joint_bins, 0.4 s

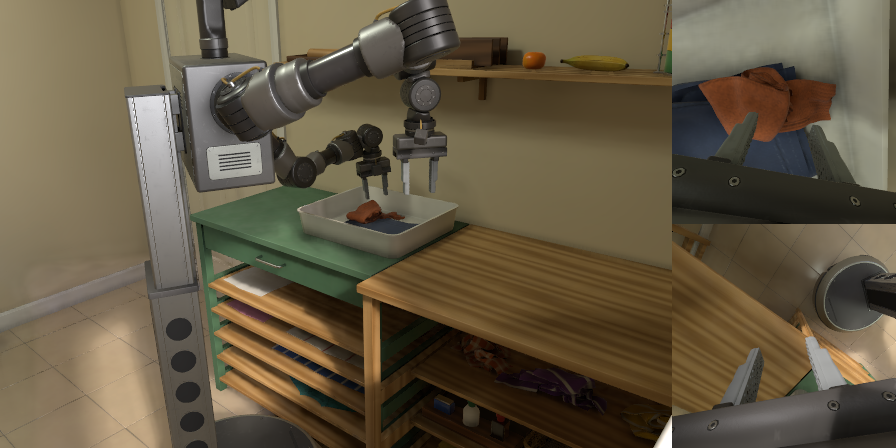R joints 121 43 -117 127 -73 15 93, 432 -290 332, 0 0 -100, -98 22 0, 48. L joints 35 5 21 74 -22 -105 -93, 617 392 109, 10 -1 -99, 99 -5 10, 58. Torso joints 848. Base. Camera -150 -1420 704, 30 89 -34, 94 -33 -4

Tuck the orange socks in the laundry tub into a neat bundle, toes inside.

128 128 128 128 128 128 128 112 127 128 130 125 123 132 120 133 128 128 128 128
